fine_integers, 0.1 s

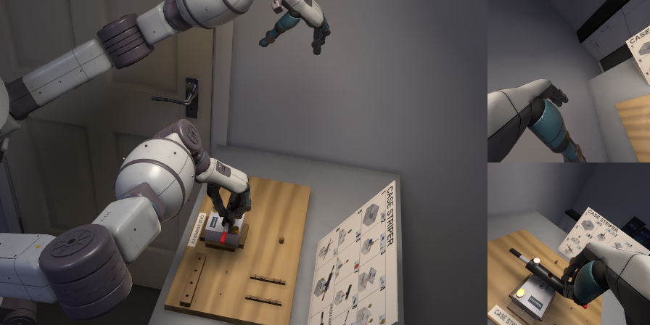R 749 -67 163, 3 2 -100, 97 -23 2, 2, tips 18 46 153, 34 69 155, 8 68 154. L 939 195 478, -16 34 -93, -99 -4 15, 119, tips 21 14 152, 30 -130 154, 6 -130 154. Base. Camera 548 -1090 1157, 17 76 -63, 98 -17 6
74922,-6700,16314,24631,19484,542,249,1836,4568,15266,3448,6917,15458,827,6798,15405,93850,19458,47808,-21063,20831,5377,11900,2144,1351,15194,2991,-12959,15360,579,-13010,15448,0,0,0

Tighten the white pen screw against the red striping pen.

75129,-6666,16300,28304,13110,354,0,2532,5755,14975,3265,6286,15236,810,6393,15245,93951,19476,47711,-21065,20839,5376,11900,2137,1350,15194,2993,-12958,15360,576,-13009,15448,-2,3,0
